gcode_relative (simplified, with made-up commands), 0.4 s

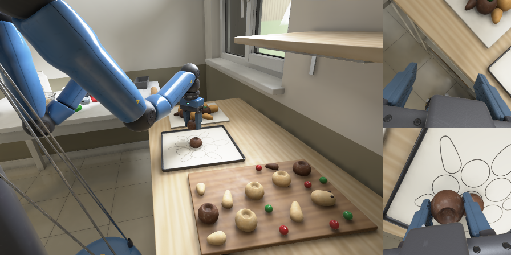R 568 -41 74, 0 0 -100, 17 -99 0, 50. L 438 252 173, 52 5 -85, 10 -100 0, 94. Base. Camera 12 -675 459, 59 68 -43, 74 -67 -6

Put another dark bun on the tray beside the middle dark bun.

T1 G91 G1 X1.0 Y2.1 Z0.4 A0.0 B0.0 C0.0 S50.0
